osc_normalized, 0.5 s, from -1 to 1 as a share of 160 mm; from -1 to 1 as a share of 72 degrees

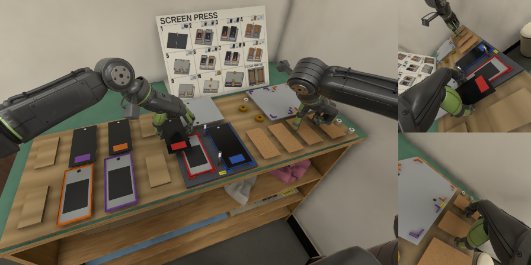R 411 -491 42, 0 -1 -100, 2 -100 1, 61, tips 15 9 124, 23 85 126, 6 85 125, -10 40 67, -21 39 60. L 490 -88 62, 1 -1 -100, 1 100 -1, 59, tips 15 -10 124, 24 -83 125, 7 -84 125, -10 -41 57, -22 -42 51. Base. Head -19 46. Camera 98 -29 465, 66 -22 -72, -32 -95 0

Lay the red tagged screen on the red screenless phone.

[0.000, 0.000, 0.000, 0.000, 0.000, 0.000, -0.26, 0.000, 0.000, 0.000, 0.000, 0.000, 0.000, 0.000, 0.000, 0.000, 0.000, 0.000, 0.000, 0.000, 0.000, 0.000, -0.342, -0.215, -0.045, 0.000, 0.000, 0.000, 0.08, 0.000, 0.000, 0.000, 0.000, 0.000, 0.000, 0.000, 0.000, 0.000, -0.006, -0.011, -0.005, 0.000, 0.000, 0.000, 0.000, 0.000, 0.000, 0.000, 0.000]
